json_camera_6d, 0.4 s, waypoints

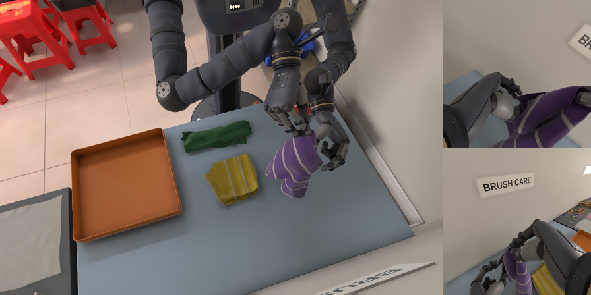R 180 -39 559, 50 76 41, -59 65 -48, 0, tips 15 38 126, 24 50 126, 7 51 127, -10 43 56, -22 42 51. L 246 39 648, -50 87 0, -83 -48 27, 18, tips 15 -30 124, 24 -63 125, 6 -64 125, -10 -40 66, -21 -39 60. Base. Camera 847, -3 -45 -89
{"right": {"position": [0.180, -0.039, 0.559], "rotation": [0.634, 0.000, -0.774, -0.589, 0.648, -0.482], "gripper": 0.000, "thumb": [0.015, 0.038, 0.126], "index": [0.024, 0.050, 0.126], "middle": [0.007, 0.051, 0.127], "ring": [-0.010, 0.043, 0.056], "little": [-0.022, 0.042, 0.051]}, "left": {"position": [0.246, 0.039, 0.648], "rotation": [-0.237, -0.135, -0.962, -0.835, -0.478, 0.273], "gripper": 0.018, "thumb": [0.015, -0.030, 0.124], "index": [0.024, -0.063, 0.125], "middle": [0.006, -0.064, 0.125], "ring": [-0.010, -0.040, 0.066], "little": [-0.021, -0.039, 0.060]}, "base": [0.000, 0.000, 0.000]}

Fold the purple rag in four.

{"right": {"position": [0.180, -0.039, 0.559], "rotation": [0.634, 0.000, -0.774, -0.589, 0.648, -0.482], "gripper": 0.000, "thumb": [0.017, 0.056, 0.119], "index": [0.021, 0.041, 0.123], "middle": [0.005, 0.042, 0.122], "ring": [-0.011, 0.042, 0.056], "little": [-0.022, 0.042, 0.051]}, "left": {"position": [0.246, 0.043, 0.647], "rotation": [-0.237, -0.135, -0.962, -0.835, -0.478, 0.273], "gripper": 0.009, "thumb": [0.015, -0.035, 0.124], "index": [0.024, -0.057, 0.125], "middle": [0.006, -0.058, 0.125], "ring": [-0.010, -0.040, 0.067], "little": [-0.021, -0.039, 0.059]}, "base": [0.000, 0.000, 0.000]}
